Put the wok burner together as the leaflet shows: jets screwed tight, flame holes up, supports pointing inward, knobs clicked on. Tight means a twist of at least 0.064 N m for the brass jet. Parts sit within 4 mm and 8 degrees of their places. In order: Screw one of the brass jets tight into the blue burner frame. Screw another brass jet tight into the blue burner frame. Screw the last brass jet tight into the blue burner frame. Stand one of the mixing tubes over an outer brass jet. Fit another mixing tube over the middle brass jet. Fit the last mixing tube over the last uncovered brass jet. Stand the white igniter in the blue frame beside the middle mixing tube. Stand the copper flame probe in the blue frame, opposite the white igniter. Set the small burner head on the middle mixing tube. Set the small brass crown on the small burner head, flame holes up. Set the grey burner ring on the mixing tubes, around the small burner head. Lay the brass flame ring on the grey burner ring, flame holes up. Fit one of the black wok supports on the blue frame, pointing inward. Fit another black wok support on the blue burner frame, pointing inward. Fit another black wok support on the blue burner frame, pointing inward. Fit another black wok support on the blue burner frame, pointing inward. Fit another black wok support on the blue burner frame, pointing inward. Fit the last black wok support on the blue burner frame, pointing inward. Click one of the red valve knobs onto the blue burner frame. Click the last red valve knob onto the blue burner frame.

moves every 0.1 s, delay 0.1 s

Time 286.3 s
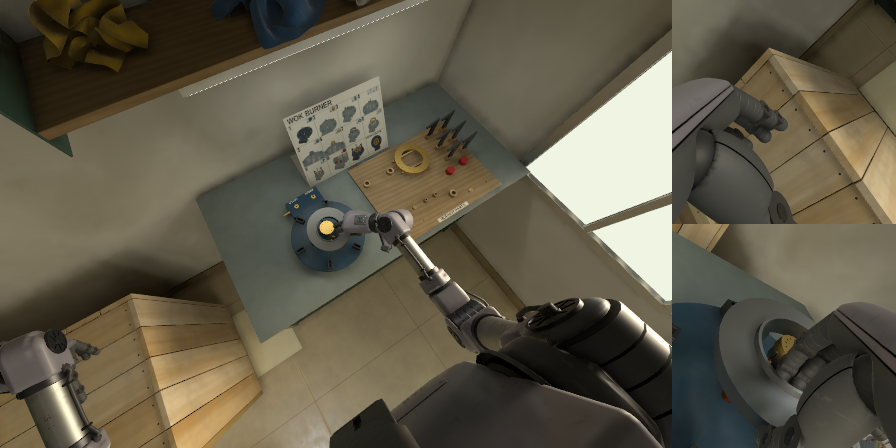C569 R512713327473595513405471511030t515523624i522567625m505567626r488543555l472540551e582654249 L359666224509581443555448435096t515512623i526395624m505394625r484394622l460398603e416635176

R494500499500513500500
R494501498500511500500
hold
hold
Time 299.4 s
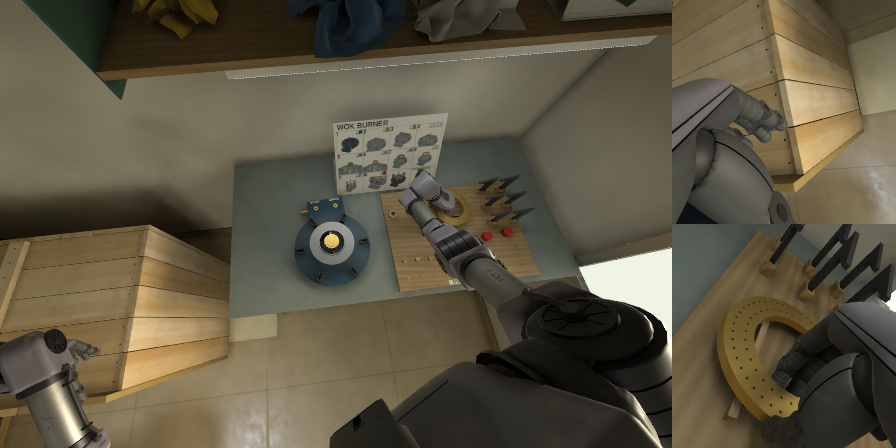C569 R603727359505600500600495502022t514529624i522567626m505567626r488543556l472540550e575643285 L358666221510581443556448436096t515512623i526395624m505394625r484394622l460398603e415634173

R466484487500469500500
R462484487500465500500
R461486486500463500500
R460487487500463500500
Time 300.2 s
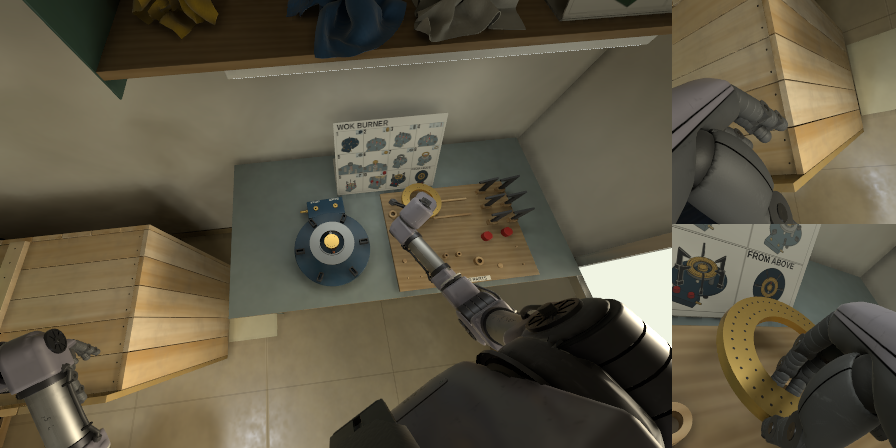C569 R571713347503600502555497584022t514529624i522567626m505567626r488543556l472540550e586650250 L357663216511581443557448437096t515512623i526395624m505394625r484394622l460398603e415632169

R460487487500462501500
R459487488500463501500
R459487488500463501500
R459486488500462500500
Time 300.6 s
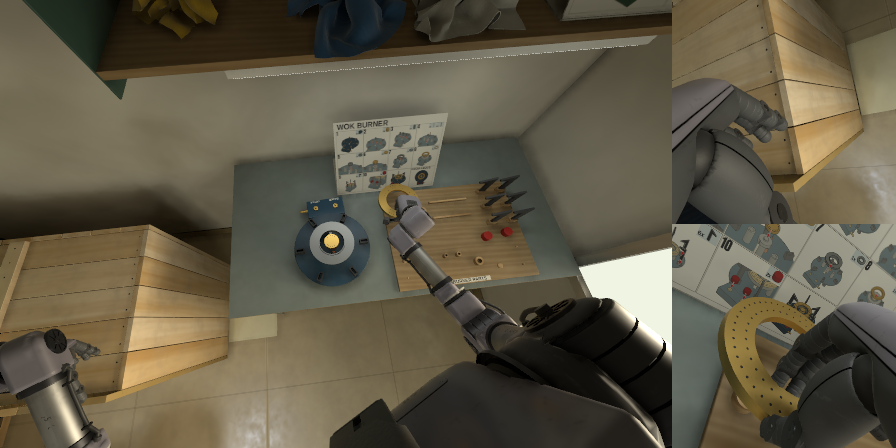C569 R553708340501600501498499600022t515529624i522567626m505566626r488543556l472540550e587650241 L357663216511581443557448436096t515512623i526395624m505394625r484394622l460398603e415632169

R460486488500462500500
R459486489500462501500
R458487488500463501500
R459487488500464501500
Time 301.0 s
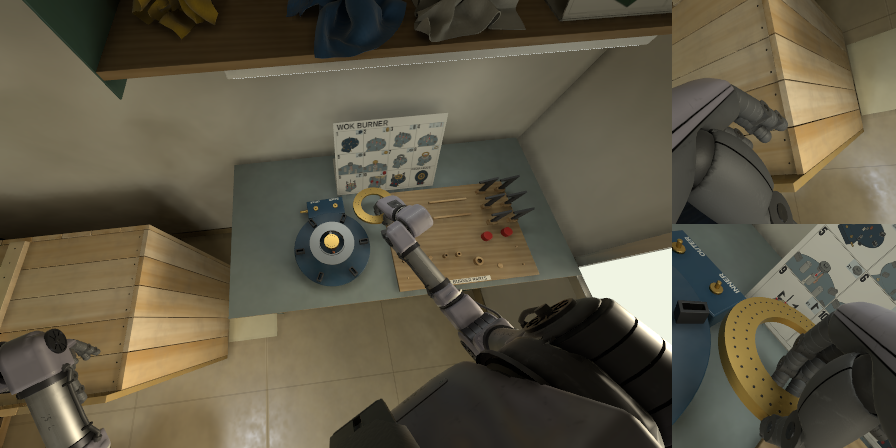C569 R536703334502600500446501584022t515529624i522567626m505566626r488543556l472540550e583651241 L357663216511581443557448436096t515512623i526395624m505394625r484394622l460398603e415632169

R459486488500463501500
R460486489500464501500
R464488491499468501500
R468489491499472502500
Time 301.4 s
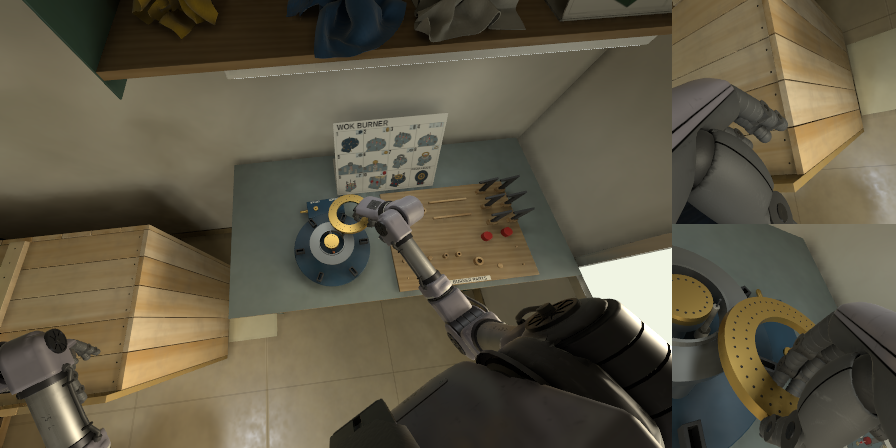C569 R524701330503600500416502554022t515529624i522567626m505566626r488543556l472540550e578654246 L358666221510581443556448436096t515512623i526395624m505394625r484394622l460398603e415634173

R475491494500478502500
R483494496500486501500
R491496499500494501500
hold
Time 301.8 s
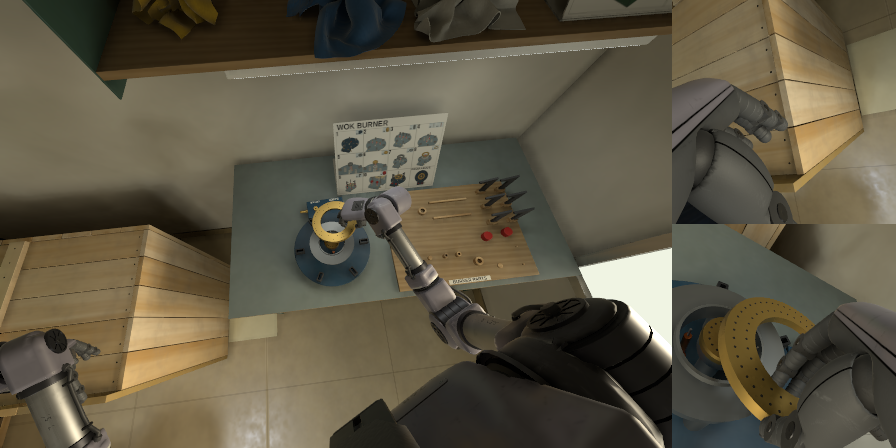C569 R514698327503600500403503523022t515529624i522567626m505566626r488543556l472540550e569655251 L357666221510581443556448436096t515512623i526395624m505394625r484394622l460398603e415634173

R500498501500500502500
hold
hold
R499499500
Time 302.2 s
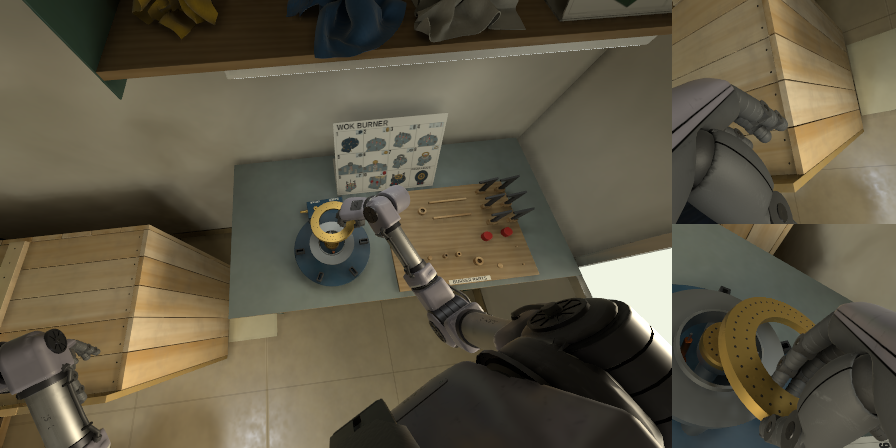C569 R514698327502600500403502522022t515529624i522567626m505566626r488543556l472540550e570655251 L358666221510581443556448436096t515512623i526395624m505394625r484394622l460398603e415634173

B500504496
B501513487
Rt506542479m500474486 B503526473
B506539459
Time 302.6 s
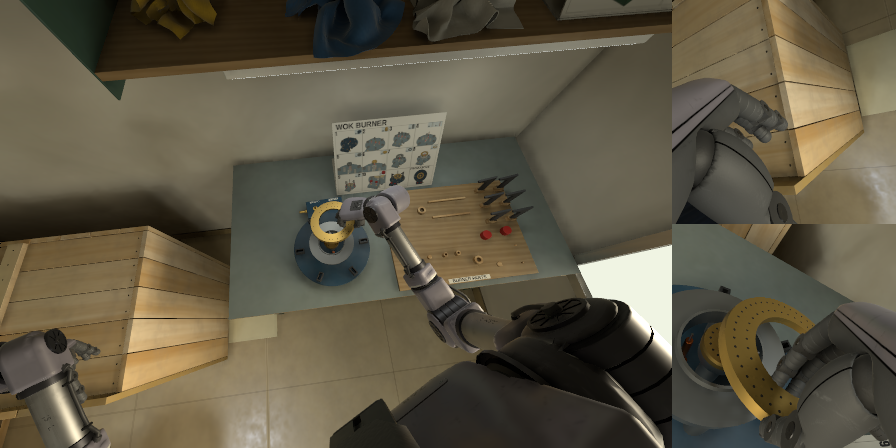C569 R512695324502600500402502521022t515529624i522567626m505566626r488543556l472540550e568652249 L357663217511581443556448436096t515512623i526395624m505394625r484394622l460398603e414632169

B507549448
B509558439
B510563434
B510564432
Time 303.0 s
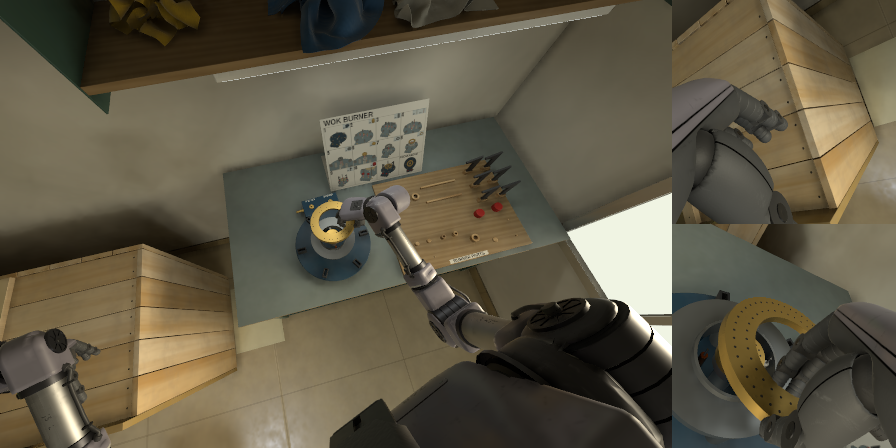C568 R513696325502600500403502526022t515529624i522567626m505566626r488543556l472540550e566652247 L353663225508581442553448434096t515512623i526395624m505394625r484394622l460398603e408632175

B510561435
B509557440
B507548450
B505537461
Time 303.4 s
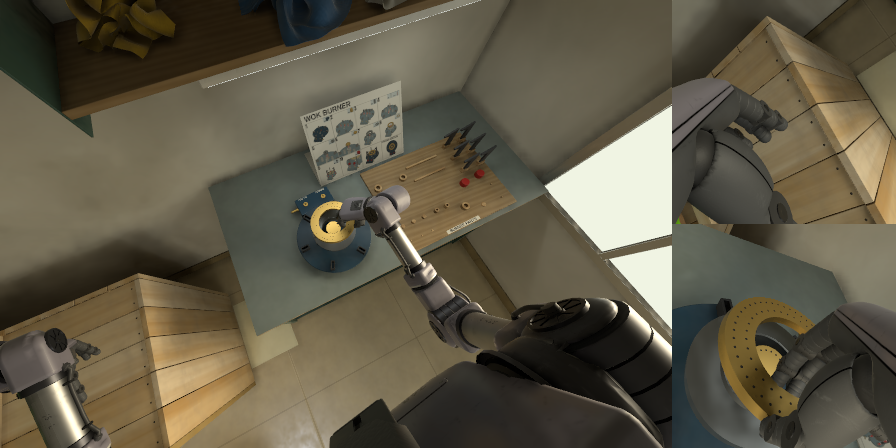C569 R515697322502600500404501527022t515529624i522567626m505566626r488543556l472540550e567653243 L354664224507581442553448433096t515512623i526395624m505394625r484394622l460398603e407633174

B503525473
B502511487
hold
hold
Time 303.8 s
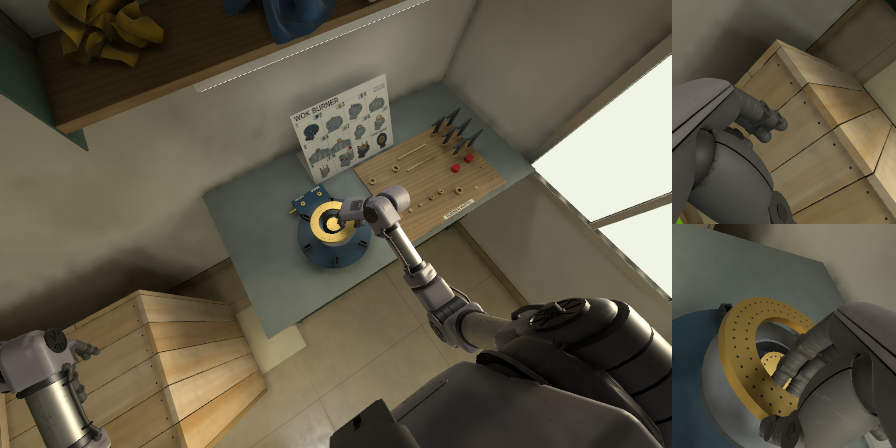C568 R516693327502600500403502522022t515529624i522567626m505566626r488543556l472540550e572650252 L360661221510581443556448436096t515512623i526395624m505394625r484394622l460398603e418630174

hold
hold
hold
R501508499502500504500
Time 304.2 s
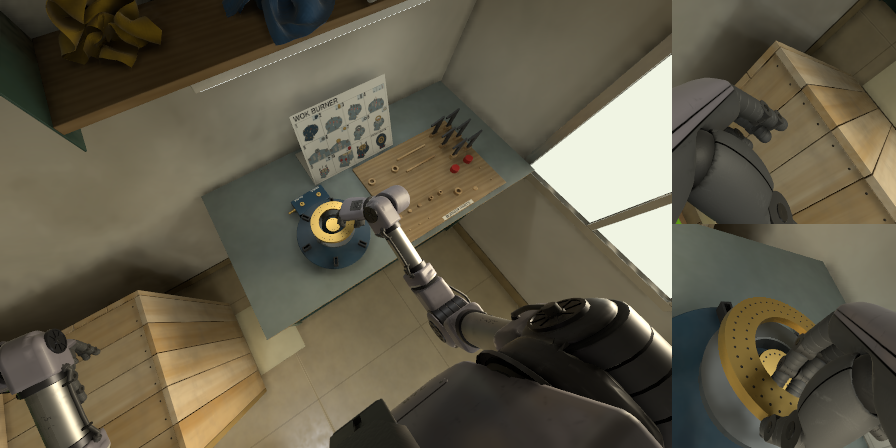C568 R516693327502600500402502522022t515529624i522567626m505566626r488543556l472540550e572650252 L360661221510581443556448436096t515512623i526395624m505394625r484394622l460398603e418630173

R503516499503500506500
R504518498502501506500
R502511499502501505500
R500505499
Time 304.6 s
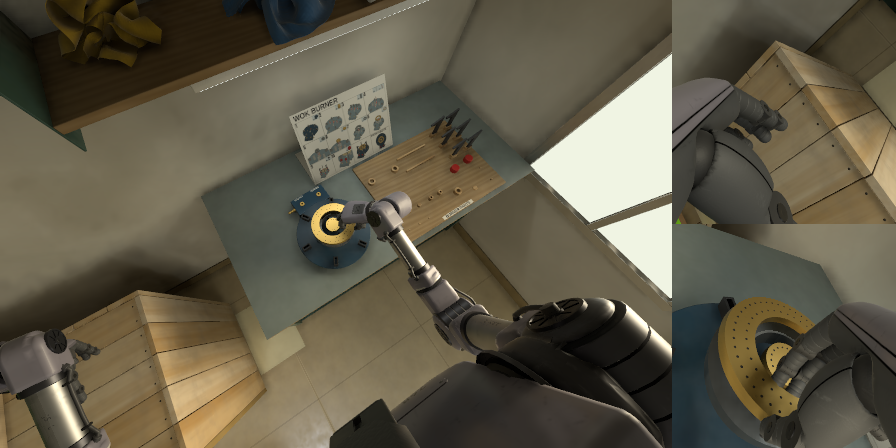C568 R516699327497600502403496522022t515529624i522567626m505566626r488543556l472540550e576650250 L360661221510581443556448436096t515512623i526395624m505394625r484394622l460398603e418630173

hold
hold
R500498501
hold
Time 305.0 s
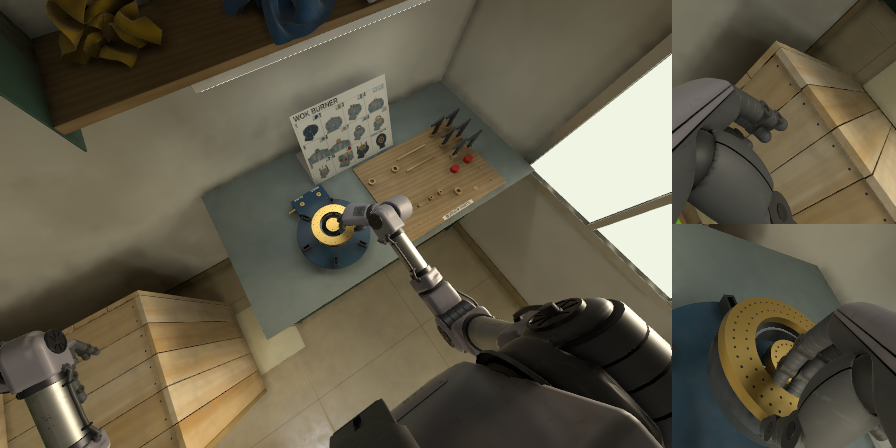C568 R516700327495600503403494523022t515529624i522567626m505566626r488543556l472540550e577650249 L360661221510581443556448436096t515512623i526395624m505394625r484394622l460398603e418630173

hold
R499498501
R499498502t506541480
hold
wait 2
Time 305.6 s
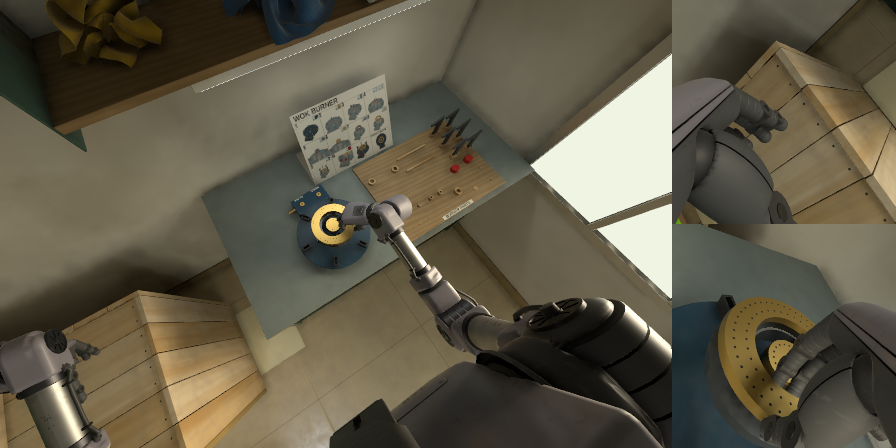C568 R516700327495600503403494523022t515529624i522567626m505566626r488543556l472540550e576650250 L360661221510581443556448436096t515512623i526395624m505394625r484394622l460398603e418630173

R500499501501499501500
R499499501
R498499501501500501500
hold
R500501501
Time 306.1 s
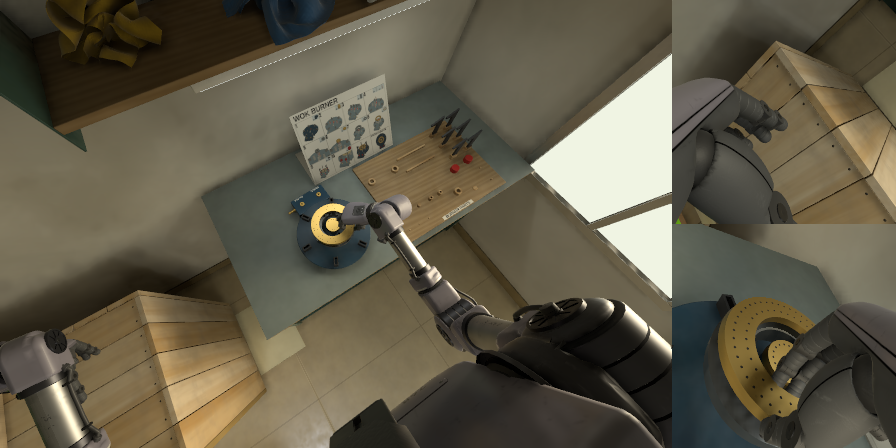C568 R516700328495600504403494522022t515529624i522567626m505566626r488543556l472540550e576650250 L360661221510581443556448436096t515512623i526395624m505394625r484394622l460398603e418630173

R501502500
R501503500
R501504500
R501504500
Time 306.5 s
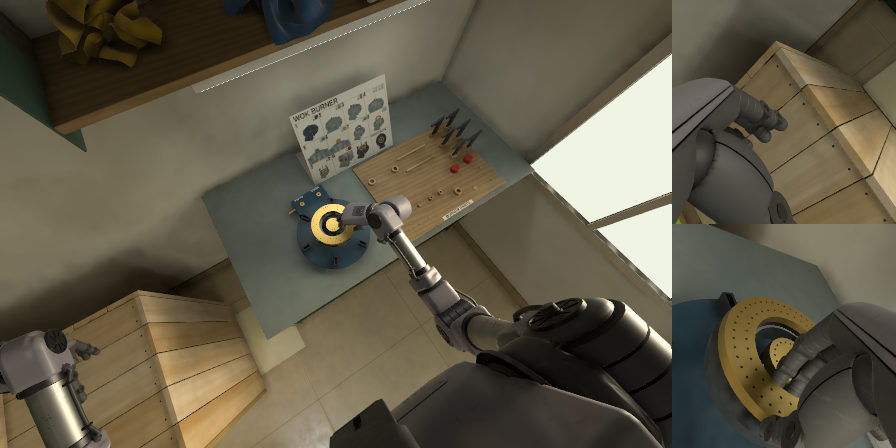C568 R516702327495600504403494522022t515529624i522567626m505566626r488543556l472540550e576650250 L360661221510581443556448436096t515512623i526395624m505394625r484394622l460398603e418630173

R501503500
R501503500
hold
R500498500
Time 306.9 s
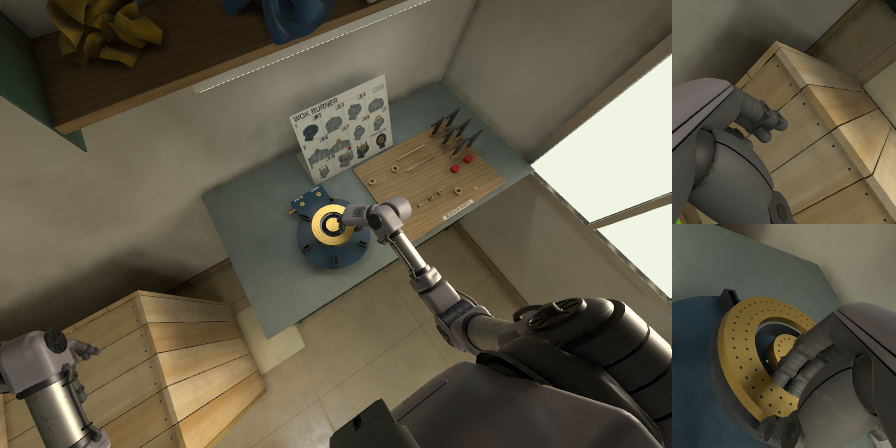C568 R516703328494600504403494522022t515529624i522566625m505566626r488543556l472540550e576650250 L360661221510581443556448436096t515512623i526395624m505394625r484394622l460398603e418630173

hold
hold
hold
hold
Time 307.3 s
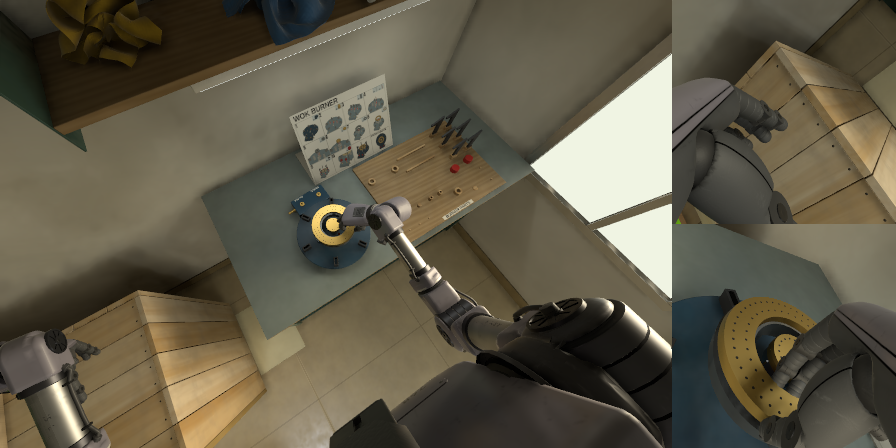C568 R516703327495600504403494522022t515528624i522566625m505565626r488543556l472540550e576650250 L360661221510581443556448436096t515512623i526395624m505394625r484394622l460398603e418630173

hold
R500499501t505536485i498478491m500478489
R500500501t504528490i499482494m500482492r500501499
Rt503520494i499486495m500486494l500501500
Rt503514496i499490496m500489495
Rt502512497i499492497m500491496
Rt501511498i500494498m500493497
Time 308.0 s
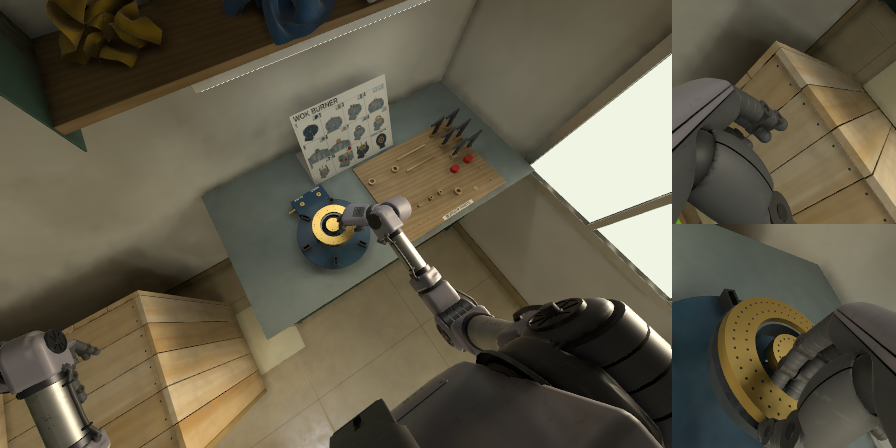C568 R516703328495600504403494522024t515526625i522566625m505565625r488544555l472541550e576650250 L360661221510581443556448436096t515512623i526395624m505394625r484394622l460398603e418630173

Rt501510498i500495499m500494498r500499501l500499500
Rt501509498i500496499m500495498
Rt500508498l500499501
Ri500497499r500499502l500499502
R500501500500500499500t500506499i500498500m500497499l500500501
R501501500t500502500i500499500m500499500r500501500
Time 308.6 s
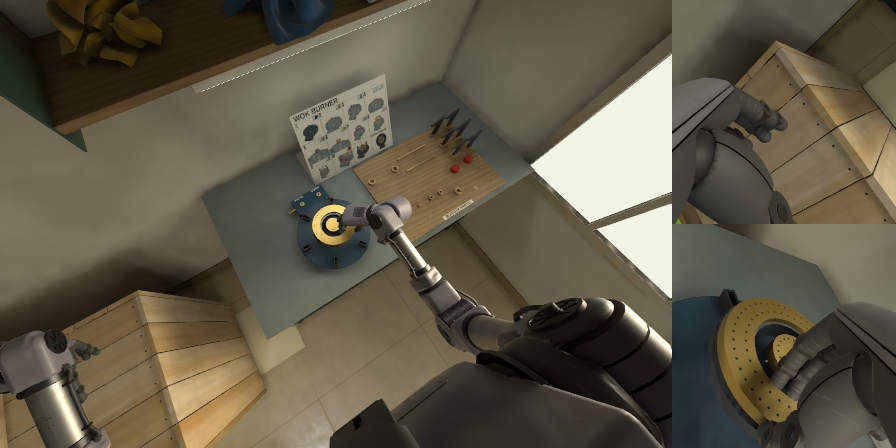C568 R516703328494600504403493522025t515525625i522566625m505565625r488542557l472540552e576650250 L360661221510581443556448436096t515512623i526395624m505394625r484394622l460398603e418630173

Rt501500500i500501500m500501500r500501499l500501499
R502500500t501500500l500500499
Rt500498500i500502500m500502500
R501499499t500498500i500502500m500502500
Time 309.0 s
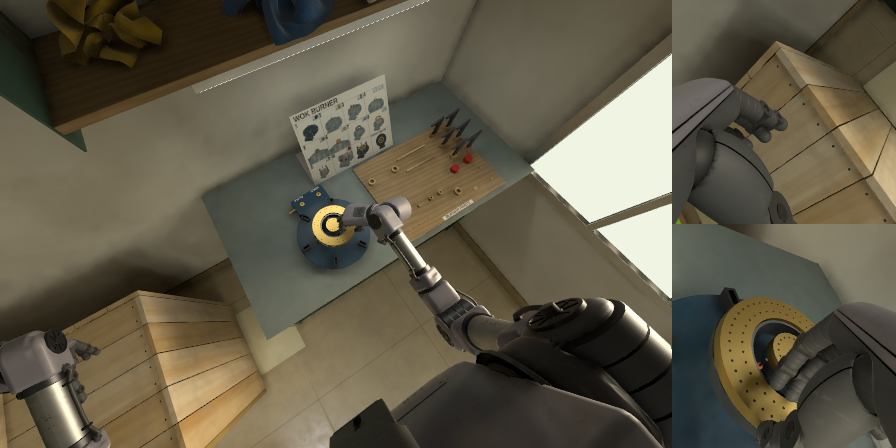C568 R517703328495600504403494522026t516525625i522567625m505566625r488543556l472540551e576650250 L360661221510581443556448436096t515512623i526395624m505394625r484394622l460398603e418630173

Rt500496500i500503500m500504500
Ri500503500m500505500r500499502l500499502
Rr500498505l500499504
Rt499500499r500497507l500499505
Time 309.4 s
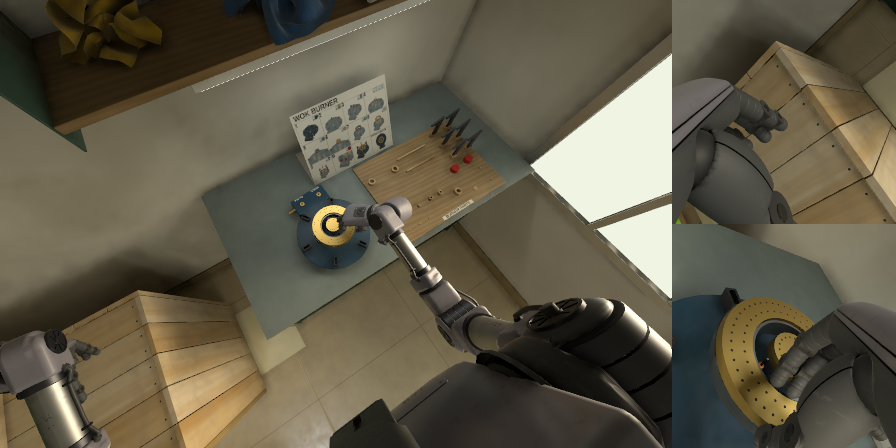C568 R517703327495600504403494522033t516522625i523570625m505570625r488543556l472540551e577650250 L360661221510581443556448436096t515512623i526395624m505394625r484394622l460398603e418630173

Ri500501500r500498506l500499505
Rt500501500r500499505l500499504
Rl500499503
hold
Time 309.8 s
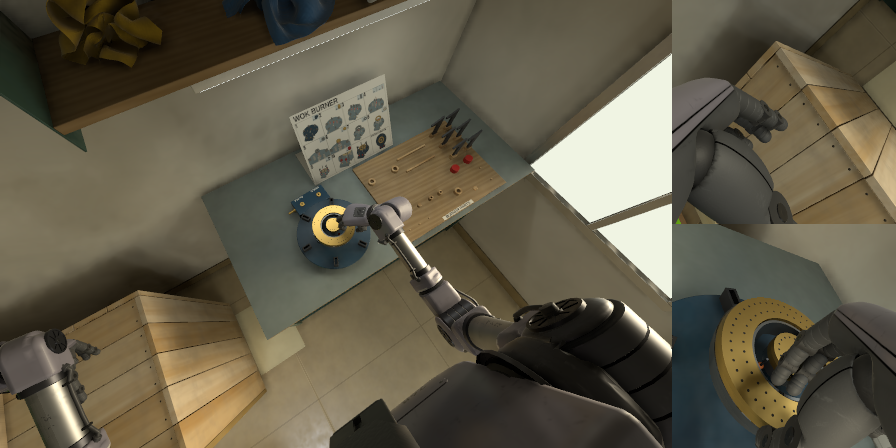C568 R517703327495600504403494522035t515522624i523571625m505572625r489540564l473538557e577650250 L360661221510581443556448436096t515512623i526395624m505394625r484394622l460398603e418630173

Rl500500501
R500500499
hold
hold
hold
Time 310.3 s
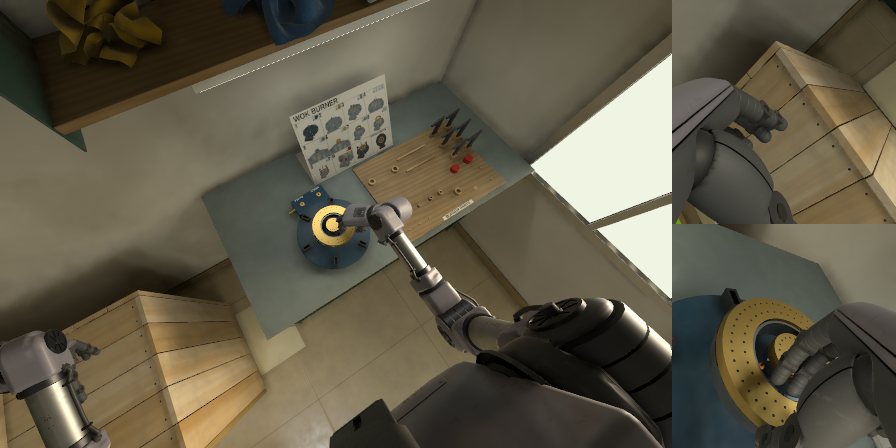C568 R517703327495600504403494522034t515522625i523571625m505572625r489540566l473538559e577650250 L360661221510581443556448436096t515512623i526395624m505394625r484394622l460398603e418630173

R501491501
R503482503500501500500t500502500i500499500m500498500
R515480512501504499500t500501500m500499500
R529486522502508499500t500505499i500498500m500498500r500500499l500500499
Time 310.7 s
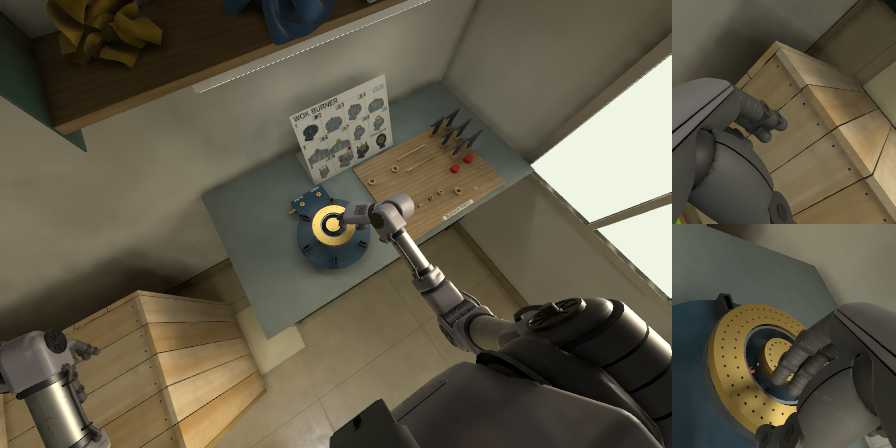C568 R518698328495600505403494523033t515523625i523571625m505571625r489540566l473538559e578650250 L360661221510581443556448436096t515512623i526395624m505394625r484394622l460398603e418630173

R541492531503511498500t500502500i500499500r500500501l500500501
R547498536503512498500t500501500i500501500m500499500l500500501
R549500537503513498500t500503500i500499500m500498500r500500499l500500499
R549500538503514497500t500501500i500499500m500499500r500501500l500499500
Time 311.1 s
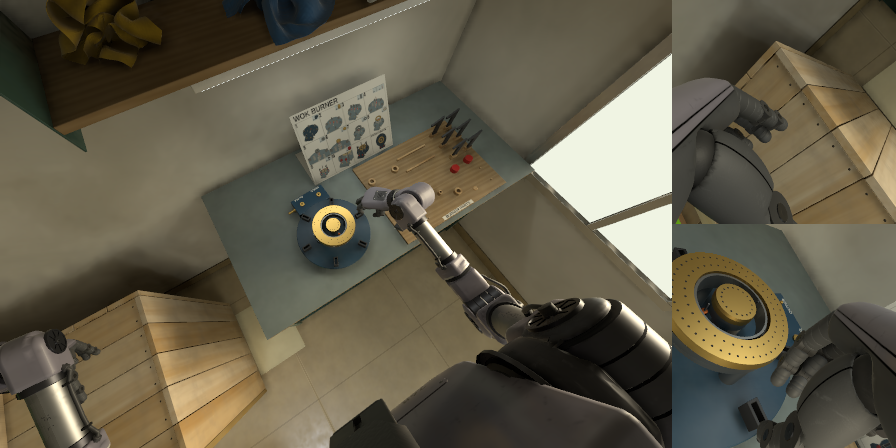C568 R535695342499600509408496538029t515525624i523570625m505569625r489540566l473538560e592646257 L360661221510581443556448436096t515512623i526395624m505394625r484394622l460398603e418630173

R550500538504514497500t500501500i500499500
R550500539504514497500t500503500i500498500m500498500r500500499l500500499
R549500538503513497500t500499500m500499500r500499500l500501500
R548500538503513496500
